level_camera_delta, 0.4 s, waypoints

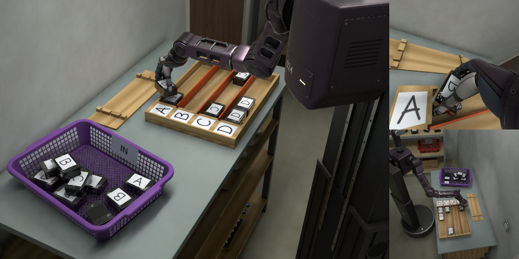R -103 824 1333, -11 99 -12, -51 5 86, 78, tips 13 -10 103, 18 81 106, 4 80 106, -11 80 102, -23 76 92. Base. Camera 924, 0 61 79, 100 -1 0

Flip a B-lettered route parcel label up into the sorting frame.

R531497511496555499485t498517503i500493500m500491500r501497501l500500500 B499500500
